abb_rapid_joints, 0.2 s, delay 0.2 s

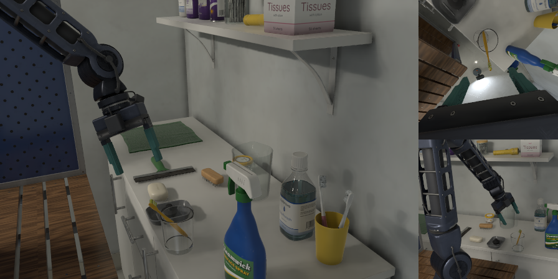R joints -55 -5 29 138 -31 36 140, 252 360 236, 36 20 -91, 47 81 36, 88. Camera 1078 203 586, -87 35 -34, 38 92 -3
MoveAbsJ [-55.3,-4.6,28.9,137.8,-30.9,36.2,140.3], vmax, fine, tool0;
g_MoveTo 88.4;

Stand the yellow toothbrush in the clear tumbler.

MoveAbsJ [-56.1,-9.0,27.7,136.9,-24.4,40.0,133.6], vmax, fine, tool0;
g_MoveTo 109.6;
